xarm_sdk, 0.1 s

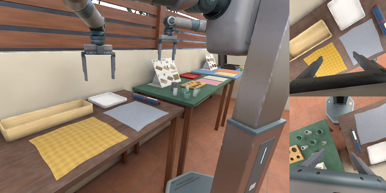R 577 -1 317, 0 0 -100, 9 100 0, 110. L 406 543 244, 0 0 -100, 0 -100 0, 128. Base. Camera -407 723 430, 82 -46 -33, -47 -88 4
right.set_servo_cartesian([577.0, -1.3, 317.3, -179.9, -0.1, 174.8])
right.set_gripper_position(728)
left.set_servo_cartesian([406.4, 542.8, 244.0, 179.9, 0.2, 0.0])
left.set_gripper_position(850)
base.move(0.0, 0.0, 0.0)

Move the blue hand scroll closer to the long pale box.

right.set_servo_cartesian([551.8, -26.3, 297.4, -179.8, -0.1, 157.8])
right.set_gripper_position(635)
left.set_servo_cartesian([406.3, 542.0, 244.7, 179.9, 0.1, 0.0])
